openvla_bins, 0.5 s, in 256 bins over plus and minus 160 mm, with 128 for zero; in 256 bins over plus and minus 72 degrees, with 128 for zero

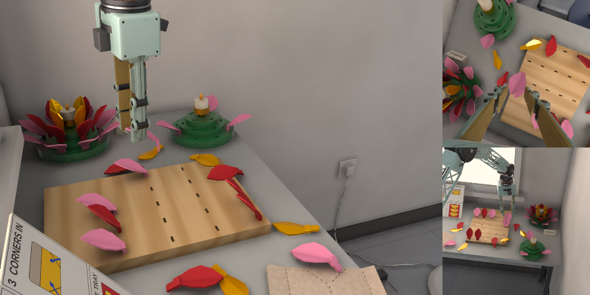R -187 -49 867, -6 85 52, 56 46 -69, 49. Base. Camera 506, 0 -89 -46

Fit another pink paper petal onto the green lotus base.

133 82 214 125 147 135 71 128 128 128
